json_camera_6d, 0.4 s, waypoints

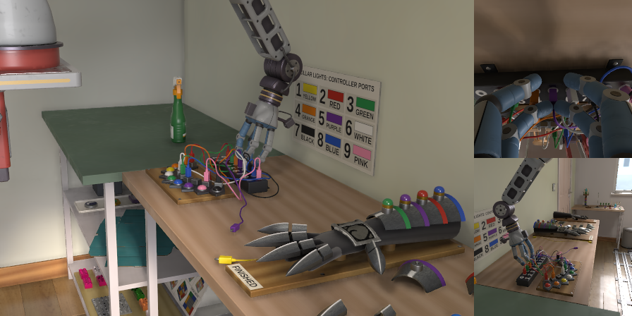R 27 -2 1511, -36 93 7, 41 23 -89, 26, tips 18 -21 147, 18 21 147, -18 8 143, -18 -8 143. Base. Camera 451, 1 -96 -26
{"arm": {"position": [0.027, -0.002, 1.511], "rotation": [0.839, 0.290, 0.459, 0.406, 0.227, -0.885], "gripper": 0.026, "thumb": [0.018, -0.021, 0.147], "index": [0.018, 0.021, 0.147], "middle": [-0.018, 0.008, 0.143], "ring": [-0.018, -0.008, 0.143]}, "base": [0.000, 0.000, 0.000]}

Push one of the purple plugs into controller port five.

{"arm": {"position": [0.028, -0.007, 1.509], "rotation": [0.842, 0.279, 0.461, 0.409, 0.226, -0.884], "gripper": 0.010, "thumb": [0.018, -0.015, 0.146], "index": [0.018, 0.013, 0.145], "middle": [-0.018, 0.011, 0.145], "ring": [-0.018, -0.011, 0.145]}, "base": [0.000, 0.000, 0.000]}
